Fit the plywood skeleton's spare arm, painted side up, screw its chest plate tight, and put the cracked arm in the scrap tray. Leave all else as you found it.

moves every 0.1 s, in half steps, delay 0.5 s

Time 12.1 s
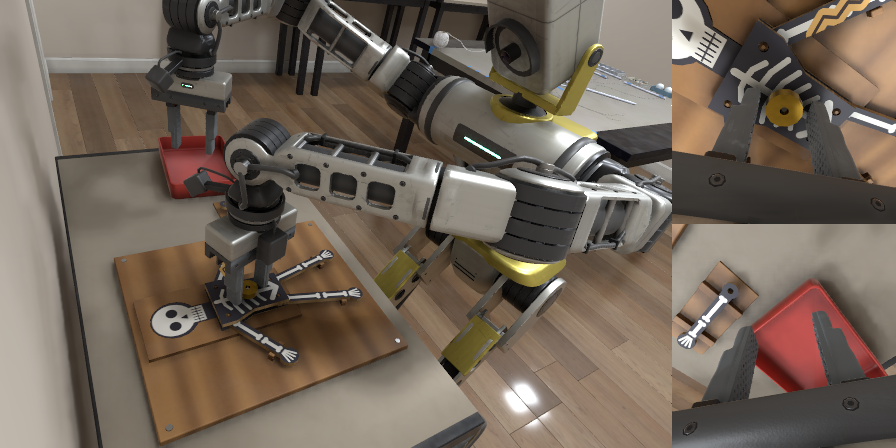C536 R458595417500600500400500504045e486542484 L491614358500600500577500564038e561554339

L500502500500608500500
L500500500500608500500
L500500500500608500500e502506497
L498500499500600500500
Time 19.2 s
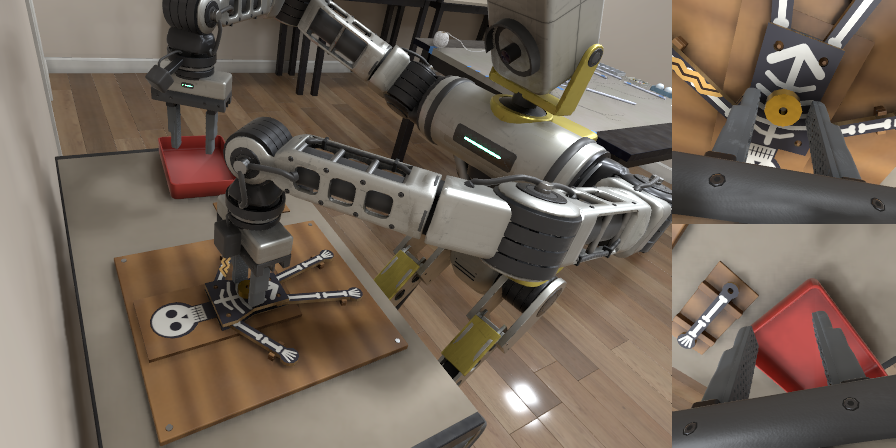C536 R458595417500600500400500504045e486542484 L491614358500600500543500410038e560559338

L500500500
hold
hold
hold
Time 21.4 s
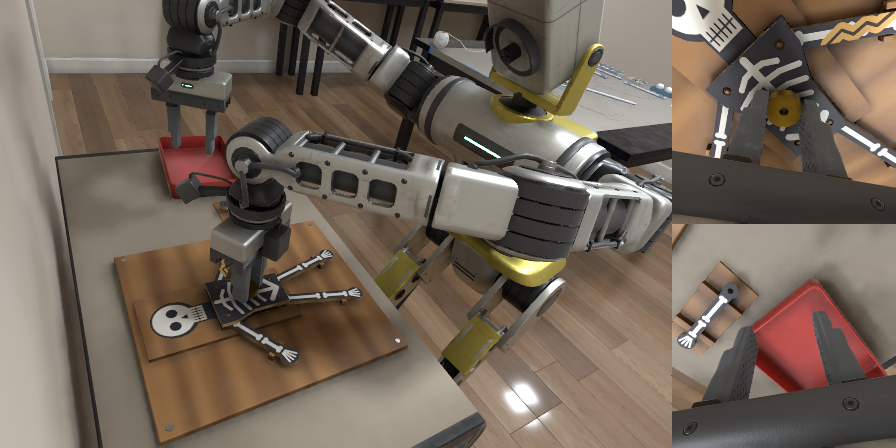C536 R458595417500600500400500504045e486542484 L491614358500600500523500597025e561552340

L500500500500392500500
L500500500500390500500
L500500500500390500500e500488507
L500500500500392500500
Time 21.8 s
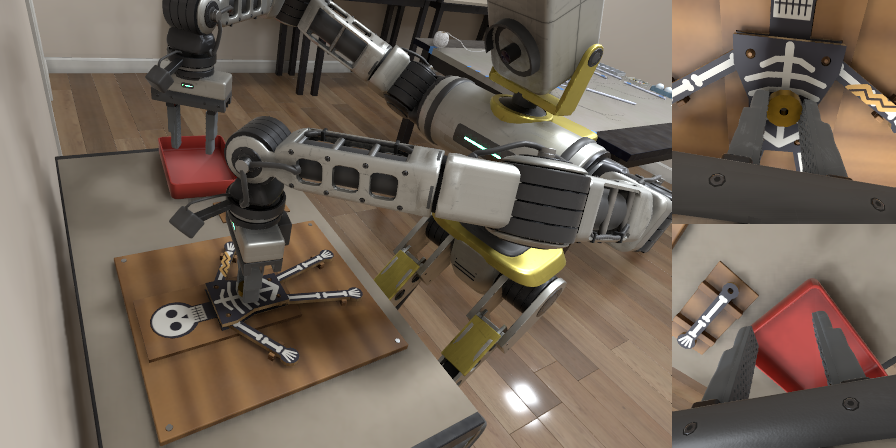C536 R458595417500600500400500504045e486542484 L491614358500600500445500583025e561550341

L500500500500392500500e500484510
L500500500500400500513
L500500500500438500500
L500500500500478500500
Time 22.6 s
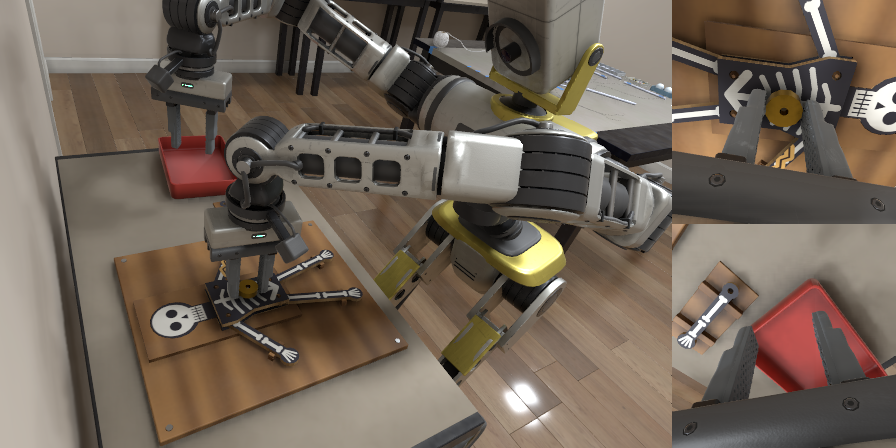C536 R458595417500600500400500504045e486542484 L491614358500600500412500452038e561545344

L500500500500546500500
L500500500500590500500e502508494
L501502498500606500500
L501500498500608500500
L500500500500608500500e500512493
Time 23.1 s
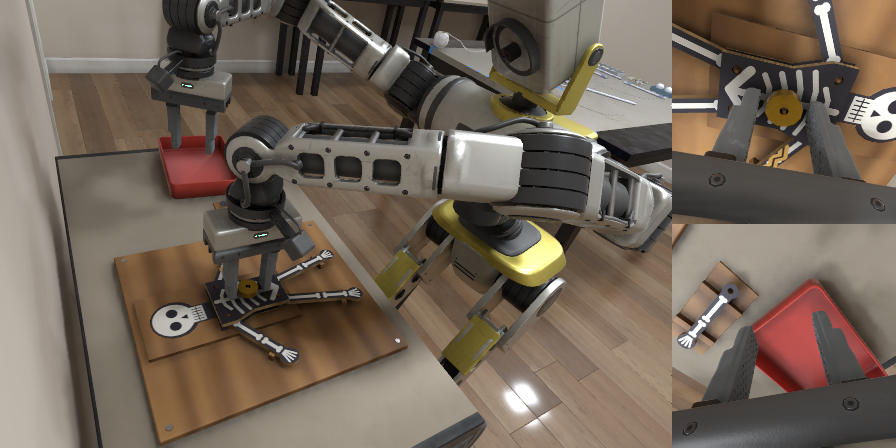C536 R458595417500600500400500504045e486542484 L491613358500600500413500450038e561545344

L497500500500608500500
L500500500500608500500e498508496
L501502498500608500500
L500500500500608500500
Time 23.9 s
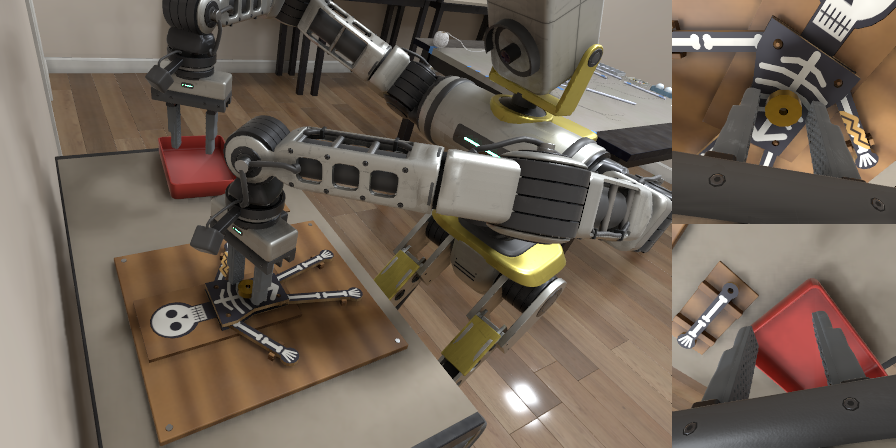C536 R458595417500600500400500504045e486542484 L491613358500600500440500580038e561550341

L500500500500608500500
L499500502500608500500e500504500
L500502500500608500500
L500500500500608500500
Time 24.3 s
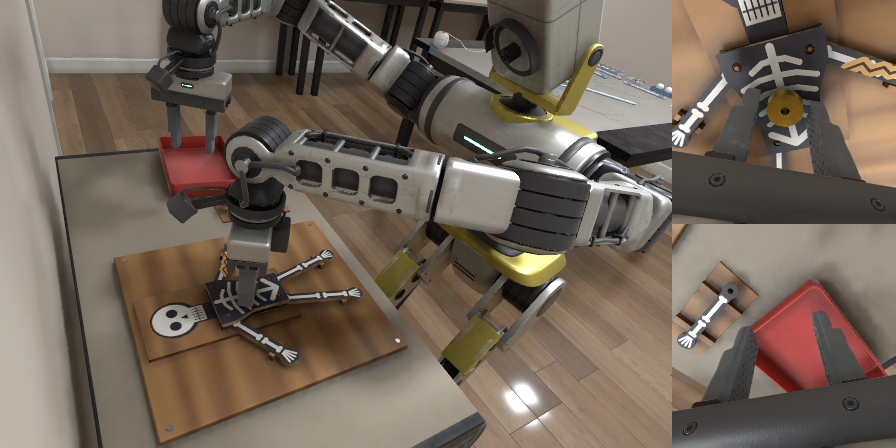C536 R458595417500600500400500504045e486542484 L491613358500600500517500599038e561553339

L500500500500608500500
L500500500499608502500e500504497
L500500500499608502500
L500500500500608500500
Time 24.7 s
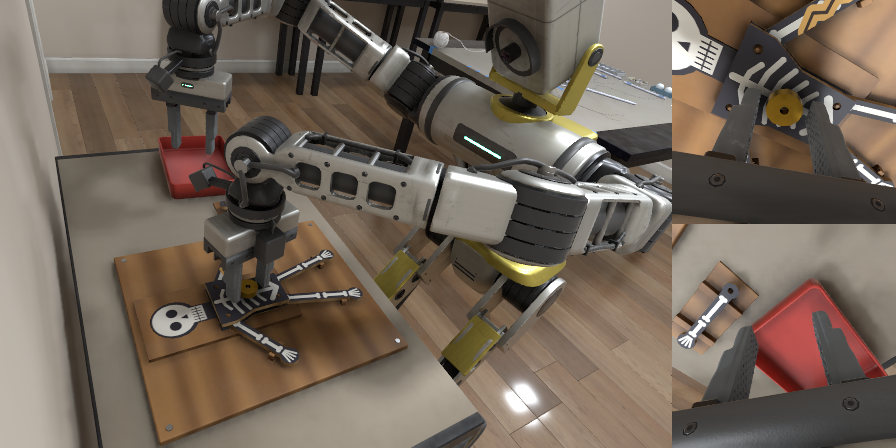C536 R458595417500600500400500504045e486542484 L491613358500600500583500556038e561554339

L500500500500608500500e498506499
L500500500500608500500
L500500500500602500500
L500500500500564500500
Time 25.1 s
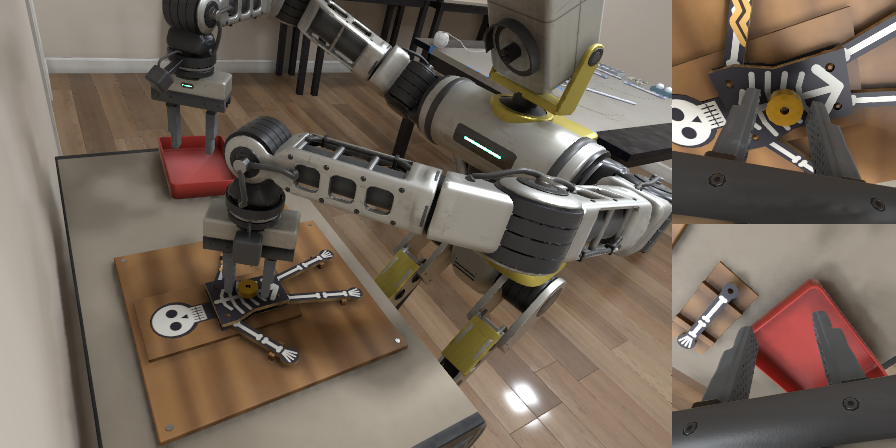C536 R458595417500600500400500504045e486542484 L491613358500600500598500478038e561556338

L501500498500522500500
L500500500
L500500500500500500462
hold
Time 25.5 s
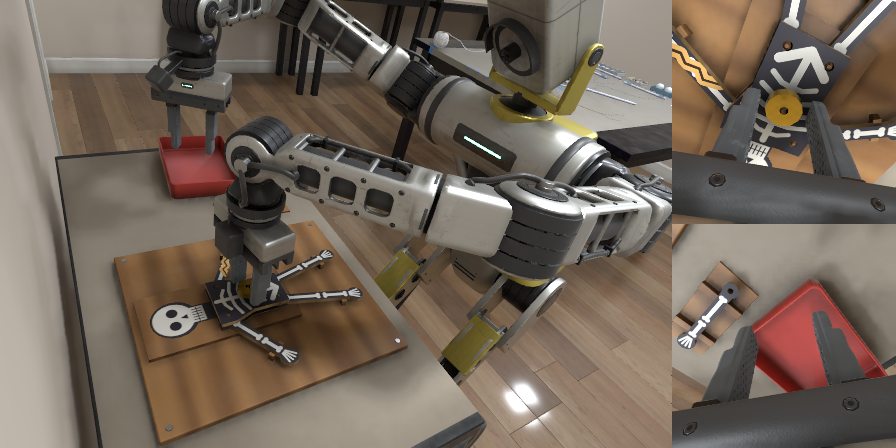C536 R458595417500600500400500504045e486542484 L491613358500600500551500414038e560558338

L500500500
hold
hold
hold
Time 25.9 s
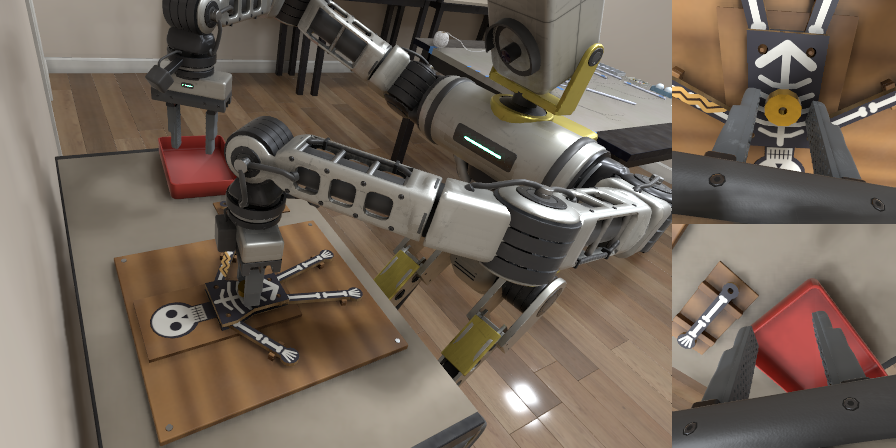C536 R458595417500600500400500504045e486542484 L491613358500600500534500406038e561559338

L500500500500456500500e500488503
L500500500500410500500
L500500500500394500500
L500500500500394500500
L500500500500394500500e500490503
L500500500500394500500
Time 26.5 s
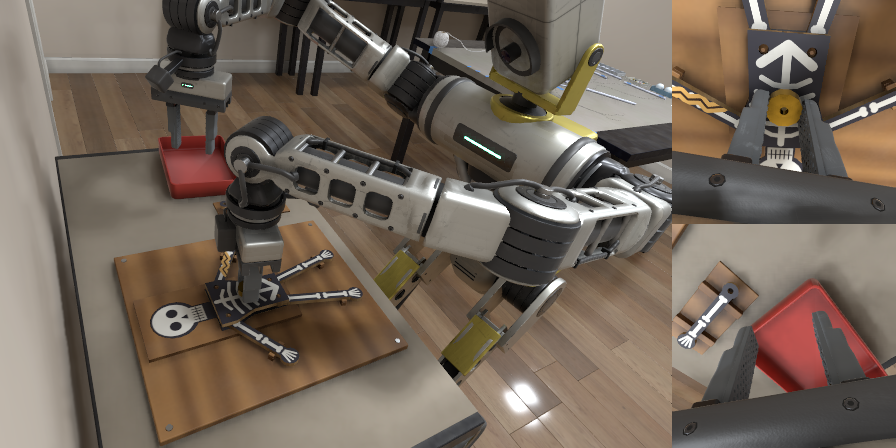C536 R458595417500600500400500504045e486542484 L491613358500600500538500407025e561558338

L500500500500394500500
L500500500500394500500e499488504
L500500500500392500500
L500500500500392500500
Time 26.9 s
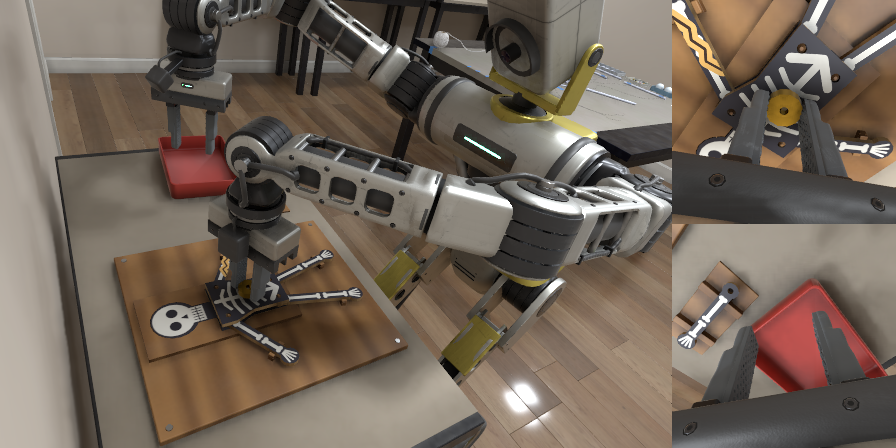C536 R458595417500600500400500504045e486542484 L491613358500600500592500461025e561557338

L500500500500394500500e499490504
L500500500500394500500
L500500500500394500500
L500500500500394500500e499492504
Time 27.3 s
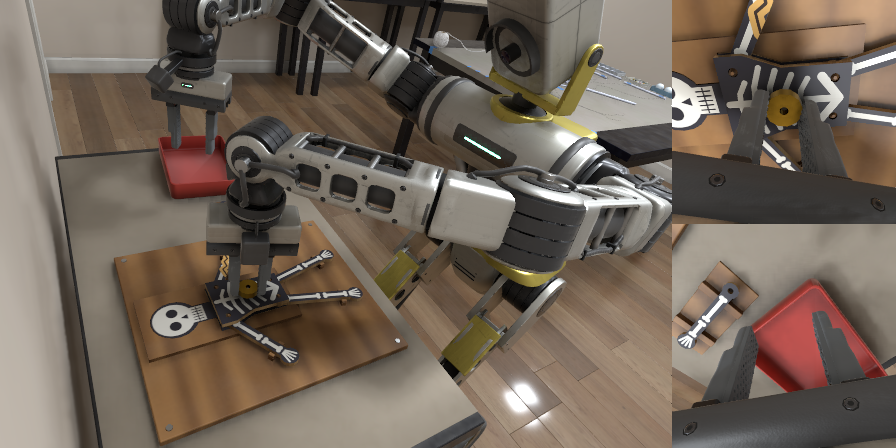C536 R458595417500600500400500504045e486542484 L491613358500600500592500539025e561554339

L500500500500394500500
L500500500500392500500e501486506
L500500500500392500500
L500500500500394500500
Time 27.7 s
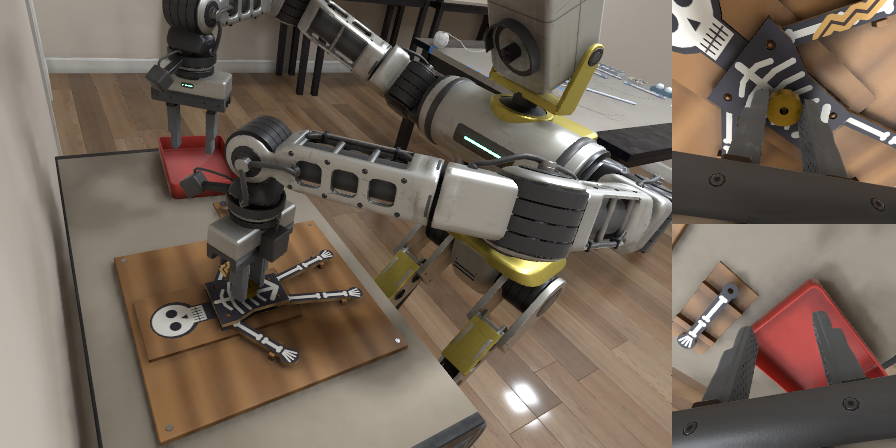C536 R458595417500600500400500504045e486542484 L491613358500600500536500593025e561553339

L500500500500394500500e500488507
L500500500500394500500
L500500500500394500500e501486508
L500500500500394500500
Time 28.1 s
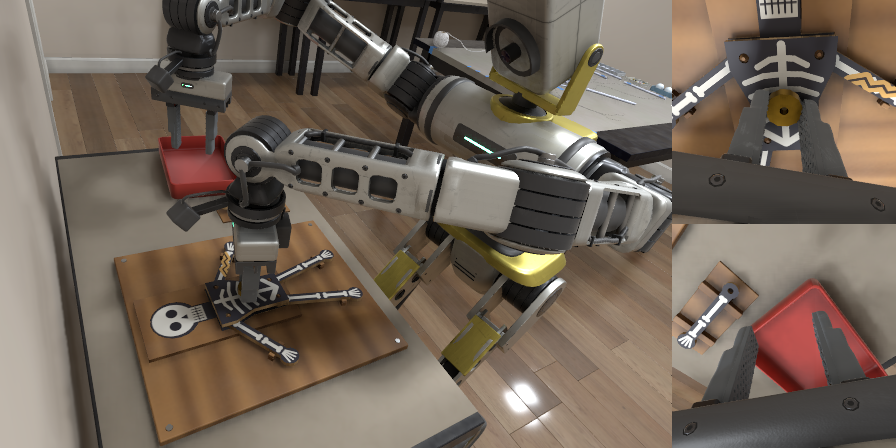C536 R458595417500600500400500504045e486542484 L491613358500600500458500591025e561550341

L500500500500394500500
L500500500500394500500e500484510
L500498500500392500500
L500498500500400500500
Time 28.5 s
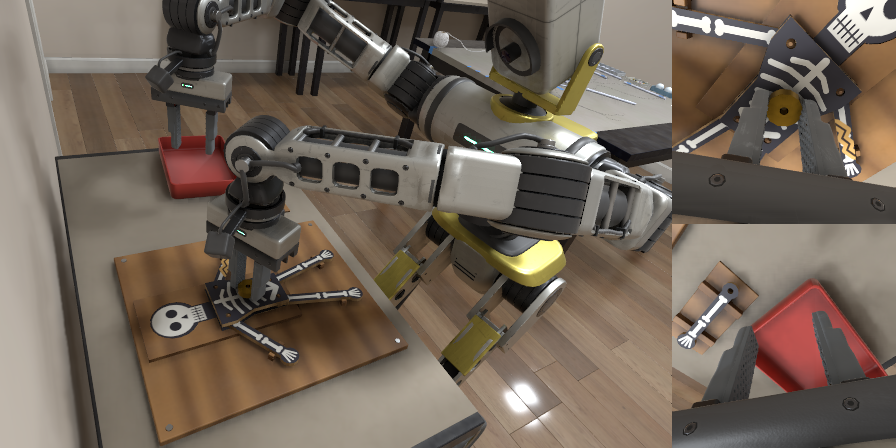C536 R458595417500600500400500504045e486542484 L491613358500600500406500533025e561548342

L500500500500438500500
hold
L500494500
L500490500500500500500
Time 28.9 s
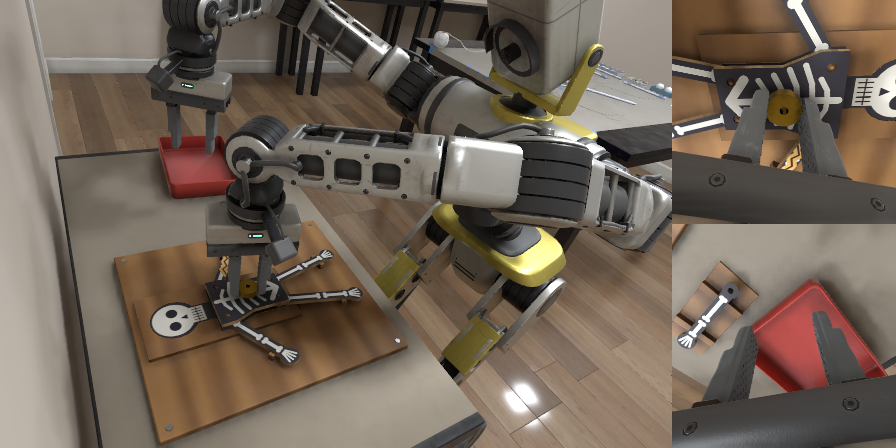C536 R458595417500600500400500504045e486542484 L491613358500600500410500455025e561545344

hold
hold
hold
L500486500
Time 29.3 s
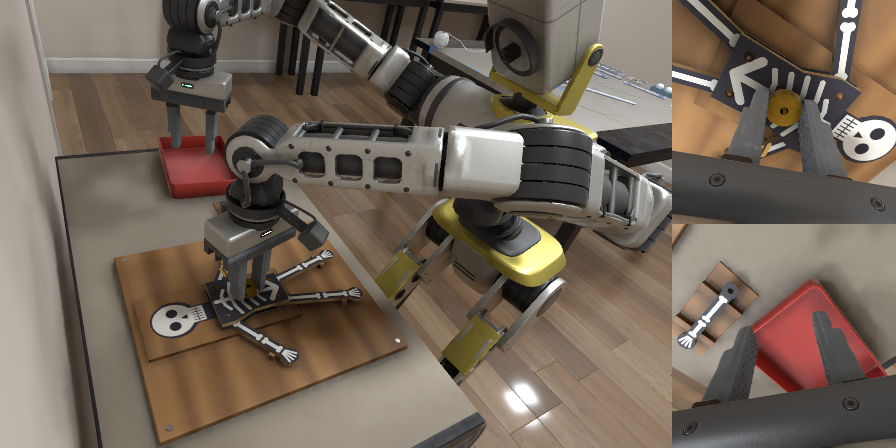C536 R458595417500600500400500504045e486542484 L491613358500600500433500426025e561544345

L503474500500502500500
L513474495500508500500e513476495
L527482490500518500500
L539492483500526500500
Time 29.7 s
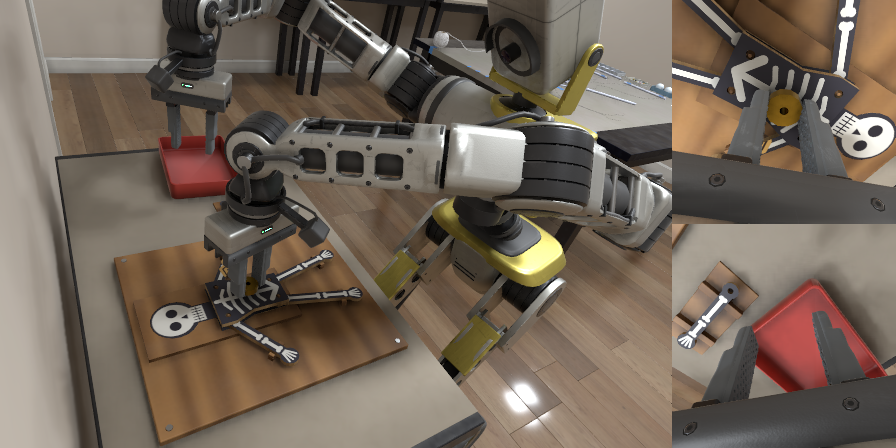C536 R458595417500600500400500504045e486542484 L491612358500600500433500425025e561544345

L548502480500532500500
L552506478500536500500
L552506478500536500500
L552506478501536498500
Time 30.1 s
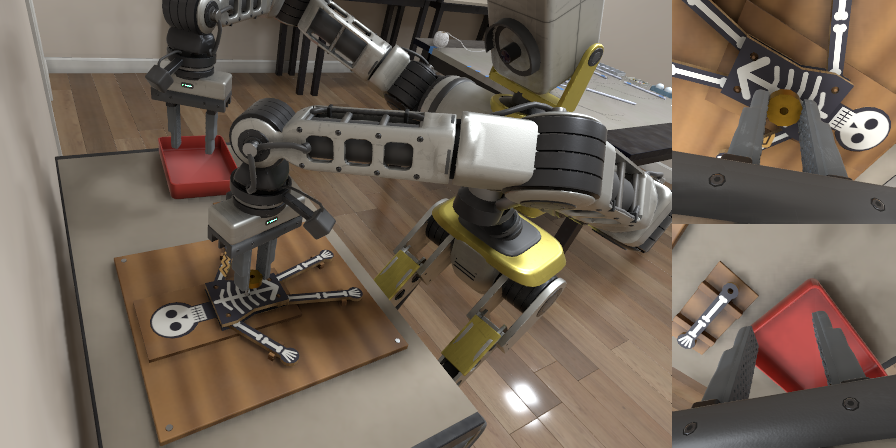C536 R458595417500600500400500504045e486542484 L494607357500600500428500430025e564540343

L552506478501536498500
L551508480500536500500e542492468
L547512482500532500500
L535526485498522499500
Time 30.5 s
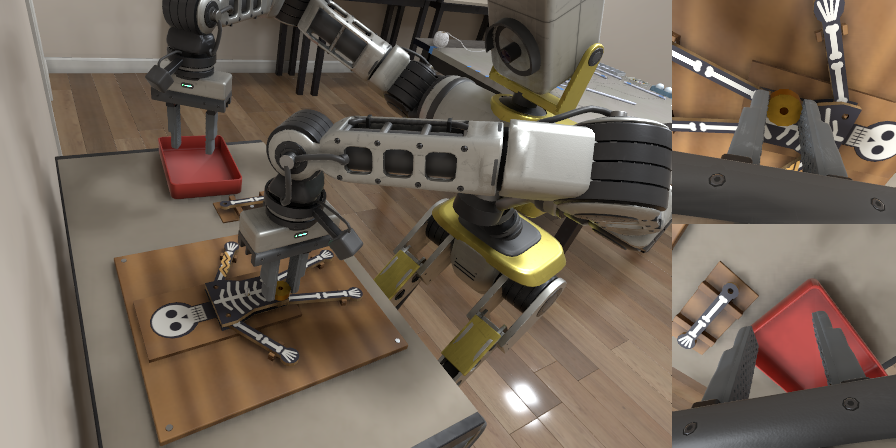C536 R458595417500600500400500504045e486542484 L505608353499600500413499451025e573537333

L519540491501512498500
L508542496
L501532498500500500500
L500516500
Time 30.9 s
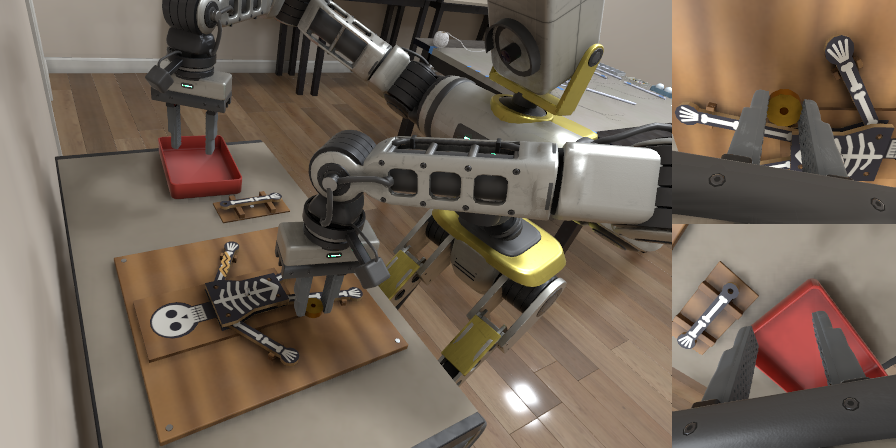C536 R458595417500600500400500504045e486542484 L516610349500600500403500475025e582535326

hold
hold
hold
L500500500500500500517
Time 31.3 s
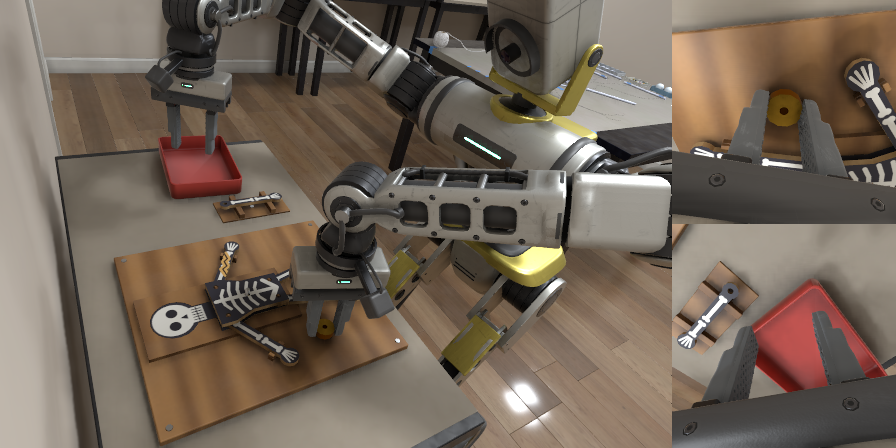C536 R458595417500600500400500504045e486542484 L519618347500600500402500481025e583539323

hold
hold
hold
L499486502500504500500
L497462500500512500500
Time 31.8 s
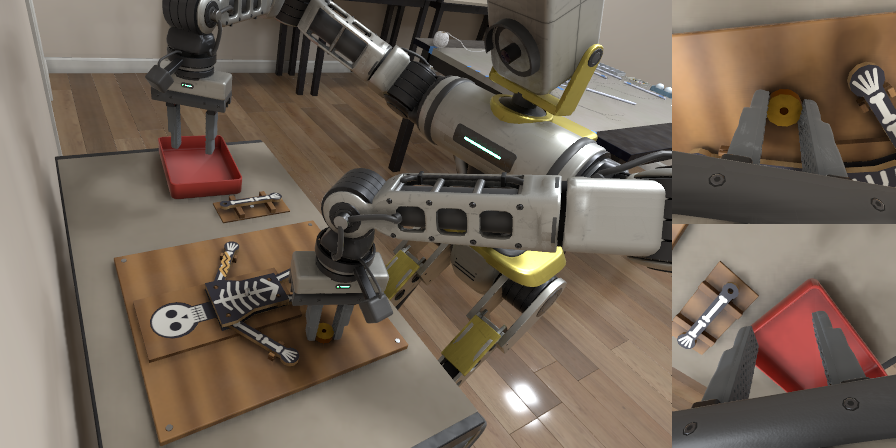C536 R458595417500600500400500504045e486542484 L519619347500600500402500481036e582539323

L494450501500518500530
L489454505500522500500e500482510
L484468508500526500500
L479482512500532500500
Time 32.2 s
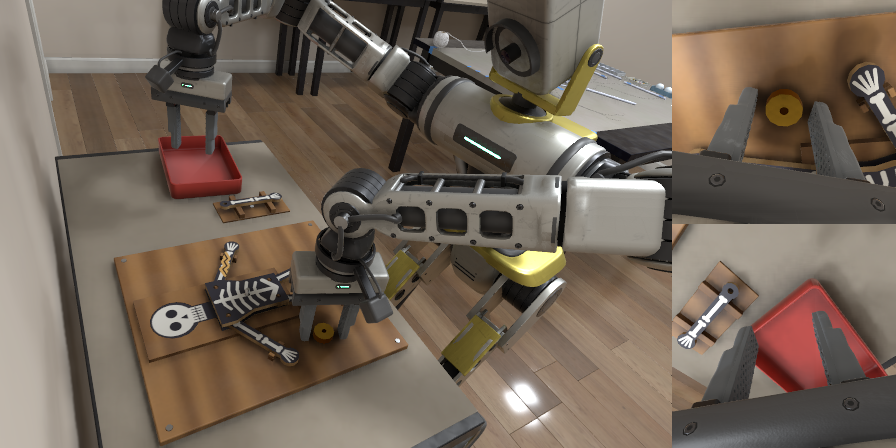C536 R458595417500600500400500504045e486542484 L519618348500600500402500482042e583539323

L476492513500534500500
L475498514500534500500
L472500515500536500500
L471500516500536500500
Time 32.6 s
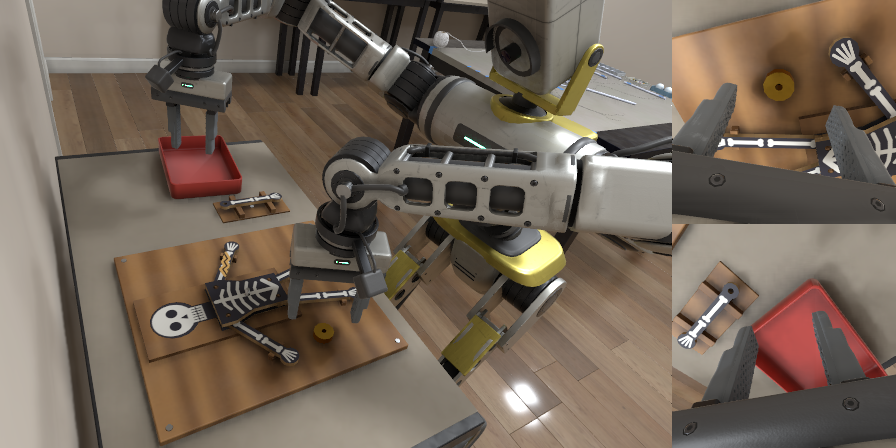C536 R458595417500600500400500504045e486542483 L517608349500600500400500498072e583536325

L471500516500534500500
L470500515500534500500
L470500515499536502500e474508523
L470500515499536502500e477506523
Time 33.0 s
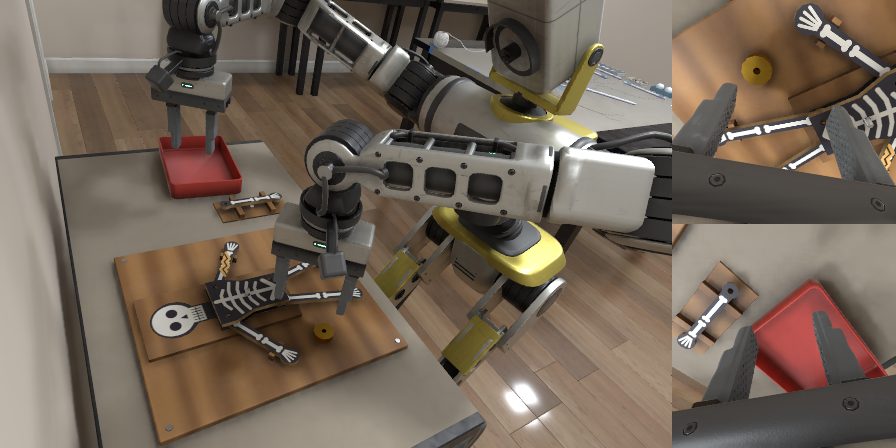C536 R458595417500600500400500504045e486542484 L511607351500600500403500525072e578539327

L471500516500534500500
L471500516500534500500
L472502515500534500500
L474504513500536500500
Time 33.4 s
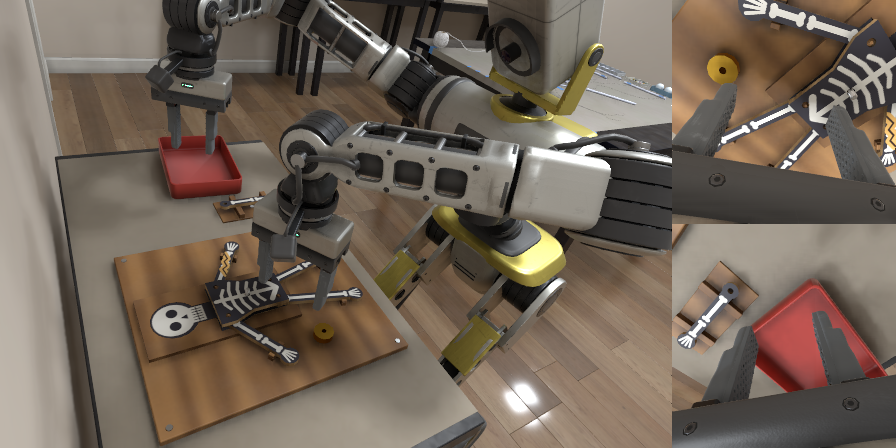C536 R458595417500600500400500504045e486542484 L504607355500600500413500549072e572541331

L477514511500534500500
L484528508500532500500
L491540506500526500500
L496544502499516502500
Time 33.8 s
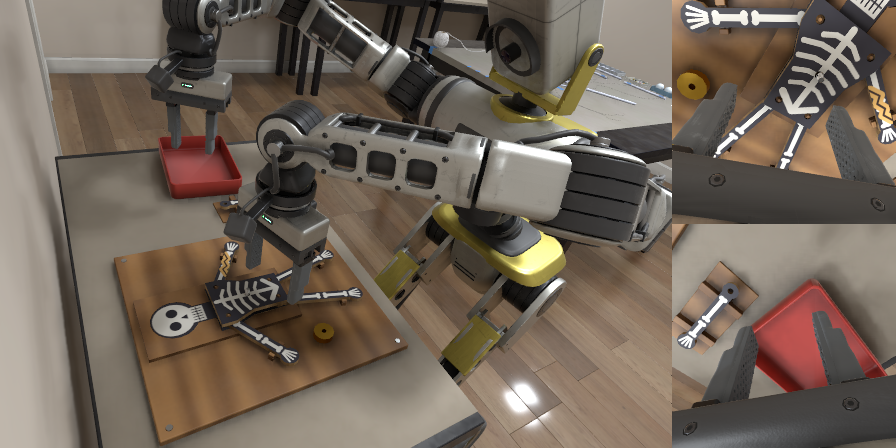C536 R458595417500600500400500504045e486542484 L498607358500600500429500570072e566545336

L500534500499508502500e498508499
hold
hold
L500500500
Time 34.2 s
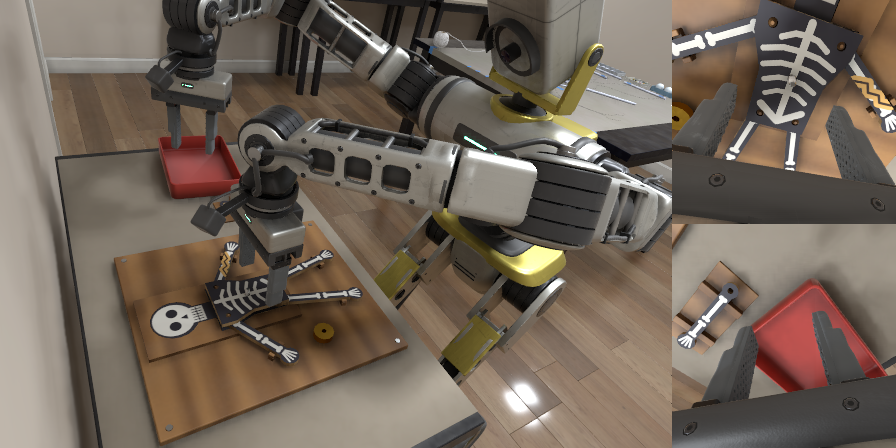C536 R458595417500600500400500504045e486542484 L494613360501600500448500585072e562550338

hold
L500500500500500500460
L500500500500500500460
L500500500500500500460
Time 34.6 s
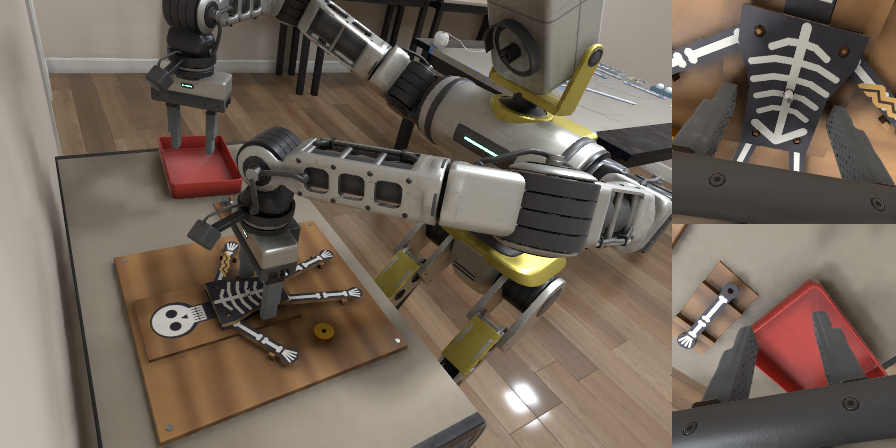C536 R458595417500600500400500504045e486542484 L494617360500600499451500587072e562551338

L500500500500500500490
L500494500500500500490
L500482500500500500490
L500468500
L500458500
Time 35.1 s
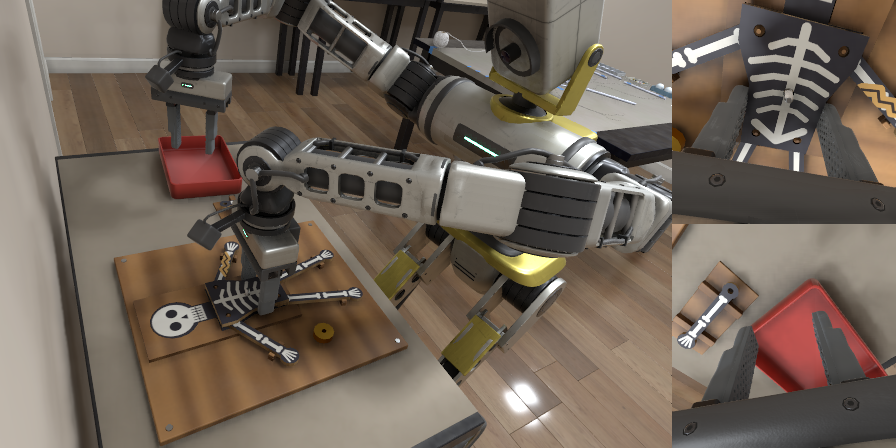C536 R458595417500600500400500504045e486542484 L494617360500600499451500587055e562551338

R505502486 L507456490
R517508463 L521460471501500498500
R527514438 L534474448503500500500
R534518421 L546488432e550484447
R535520412500498500500 L553498422e558490443
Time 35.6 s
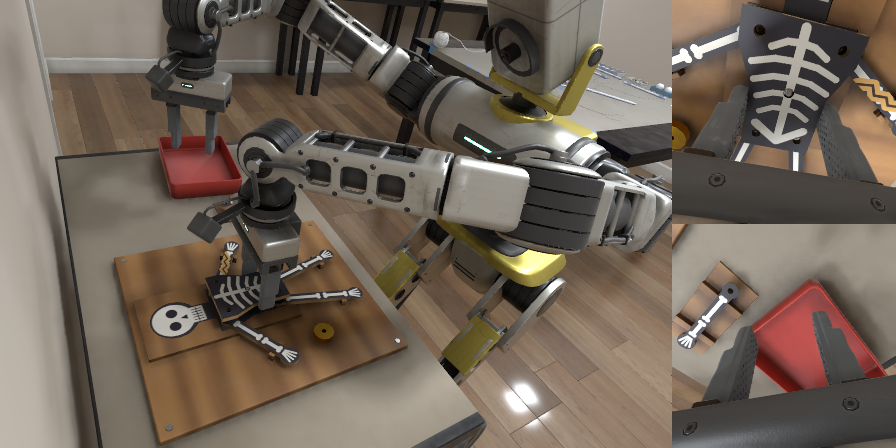C536 R458595417500600500400500504045e486542484 L494612360500600500451500587055e563548339

R536522411 L555500419e561494445
R536522411 L556502417e562496451
R538520412 L555502419
R537520413 L550500425
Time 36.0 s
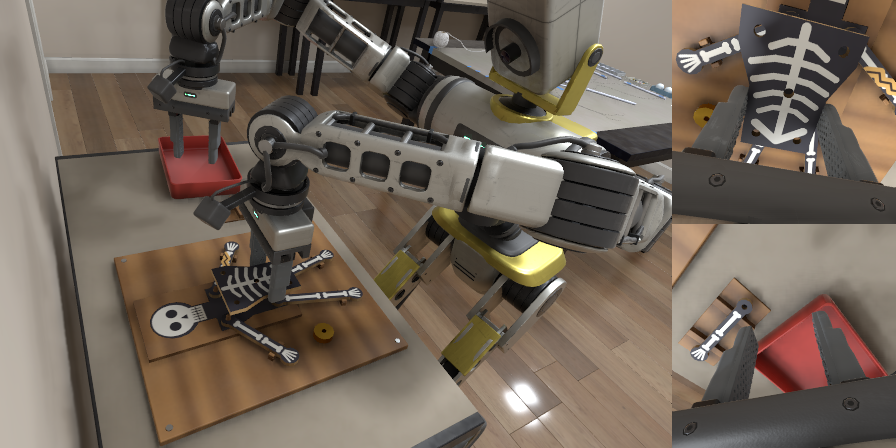C536 R462597408500600500400500504045e485541474 L500605352500600501451499587055e571545330

R535520412 L542500437
R533520418e518506422 L528500456
R530516430499498502500 L514500480
R519510452
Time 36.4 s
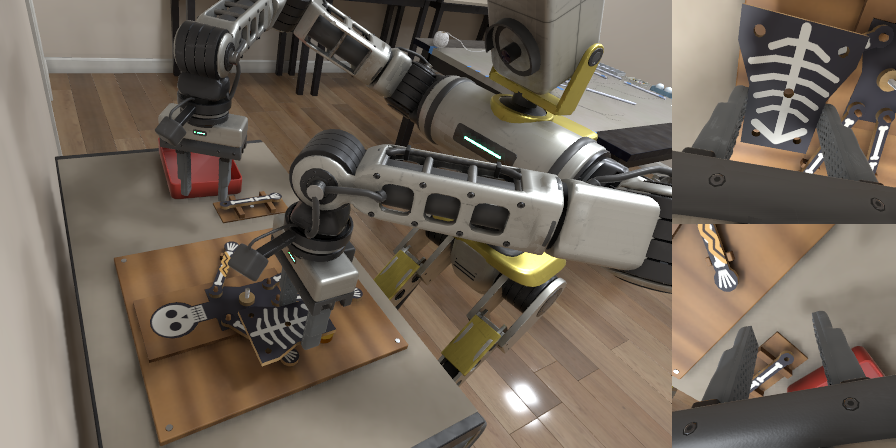C536 R470602388500600501400500503045e485541456 L512605335500600501451499587055e585544319

R508504479
hold
hold
hold
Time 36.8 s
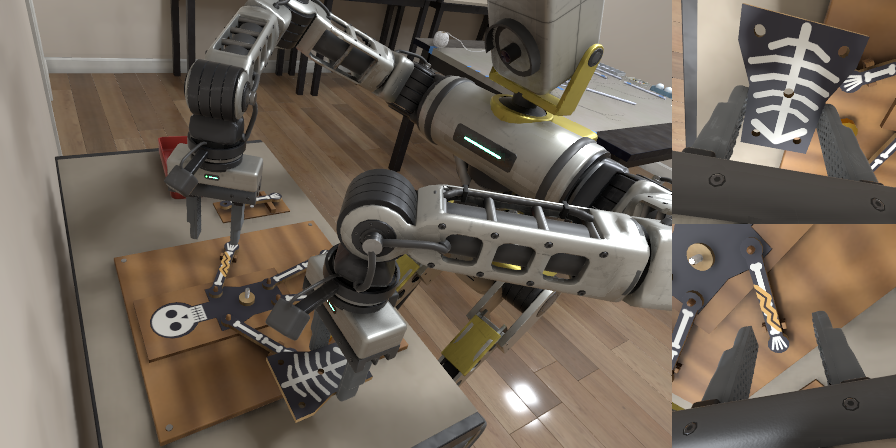C536 R478606370500600501400500503045e489543439 L520605323500600501451499587055e592545315

hold
R499500502
hold
hold
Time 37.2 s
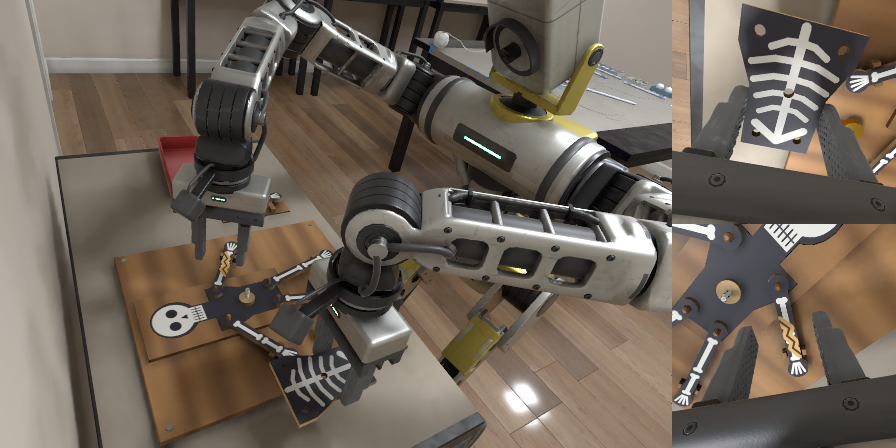C536 R480607366500600500400500502045e490543437 L521605323500600501451500587055e592545315

hold
R502514511500502500489
R502528521
R501536523
R502536518
R502534511
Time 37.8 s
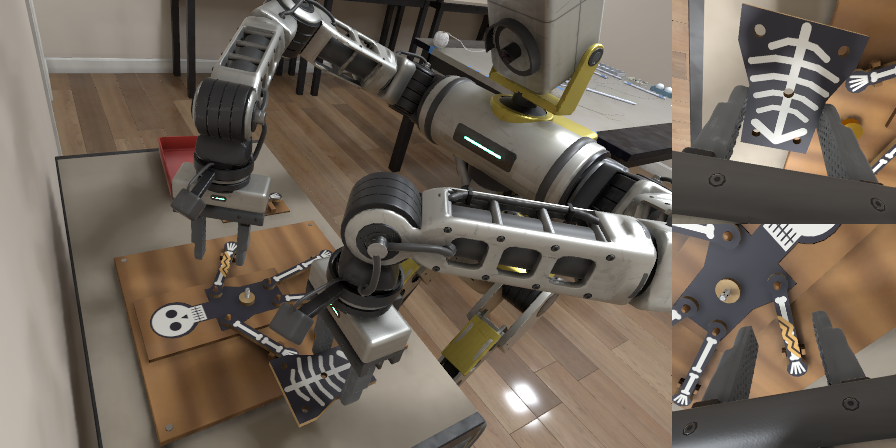C536 R480607366500600500400500502045e490543437 L521605323500600501451500587055e592545315

R499530504
R499518502
R500506500
R500500500500502500500
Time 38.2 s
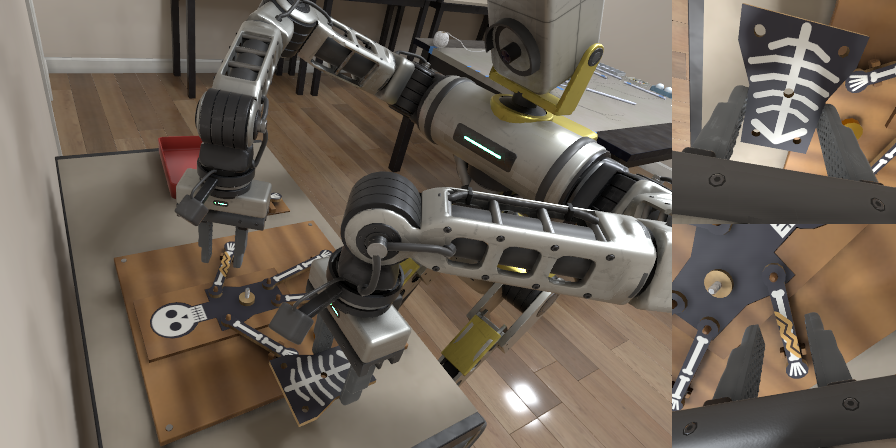C536 R480613370500600500400500503034e487545441 L521605323500600501451499587055e592545315

hold
hold
R500498500500500500466
hold
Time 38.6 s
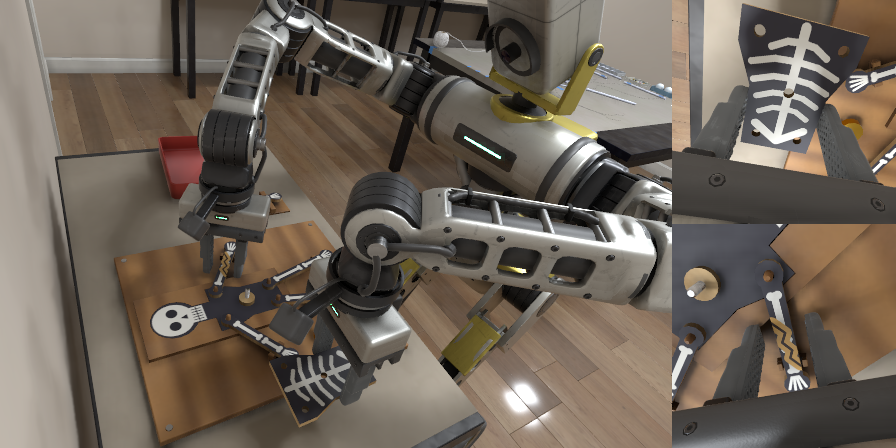C536 R480618371500600500400500503034e486547441 L521605323500600501451500587055e592545315

hold
hold
hold
R500490500
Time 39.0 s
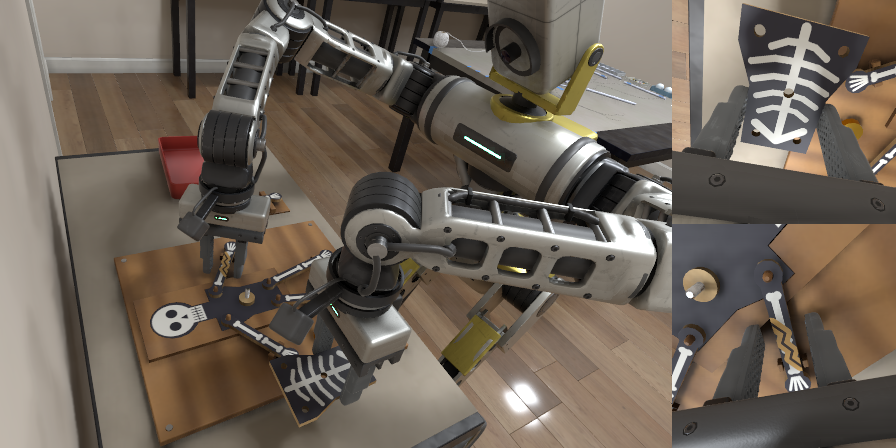C536 R480618371500600500400500504034e486547441 L521605323500600501451500587055e592545315

R500478500
R500468500
R497464500
R482470512500508500500
R465482525500518500500
